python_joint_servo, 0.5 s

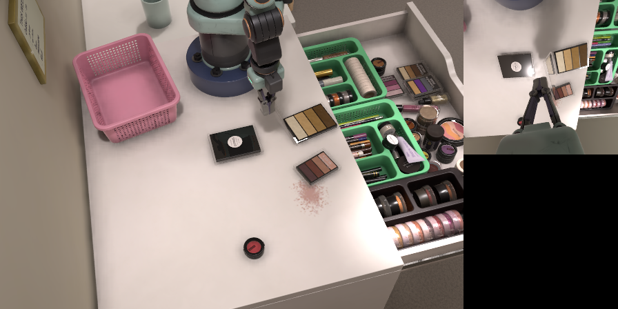R joints -31 19 -5 142 -4 23 -6, 193 111 107, -9 0 -100, -55 83 5, 0. Camera 791 193 799, -57 -15 -81, -15 99 -8
arm.servo_j([-0.541, 0.337, -0.079, 2.485, -0.071, 0.399, -0.097])
arm.gripper.move(0.000)

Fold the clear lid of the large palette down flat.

arm.servo_j([-0.742, 0.375, 0.079, 2.476, -0.014, 0.345, 0.232])
